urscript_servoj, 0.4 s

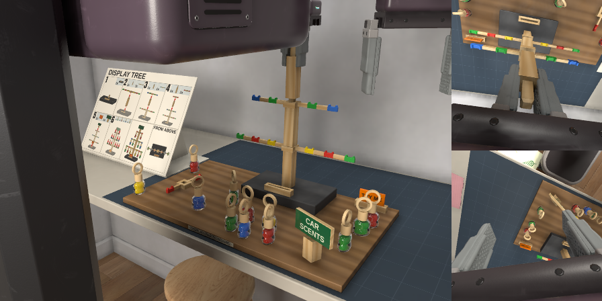R joints 23 -1 50 118 0 13 -57, 275 -276 341, 0 0 -100, -56 83 0, 94. L joints -23 41 21 78 -1 40 23, 485 16 338, 1 0 -100, 0 100 0, 23. Torso joints 980. Base. Camera -295 -415 432, 74 59 -32, 62 -78 -1
servoj([0.3929, -0.0158, 0.8781, 2.0536, -0.0029, 0.2288, -0.9885]) # right
rq_move(0) # right
servoj([-0.3937, 0.7231, 0.3634, 1.3597, -0.0100, 0.6935, 0.4020]) # left
rq_move(193) # left
set_torso([0.980])
set_base([0.000, 0.000, 0.0000])

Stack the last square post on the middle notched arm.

servoj([0.3925, -0.0147, 0.8779, 2.0522, -0.0032, 0.2296, -0.9877]) # right
servoj([-0.3934, 0.7402, 0.3734, 1.3548, -0.0105, 0.6701, 0.4019]) # left
rq_move(254) # left
set_base([0.000, 0.000, 0.0002])
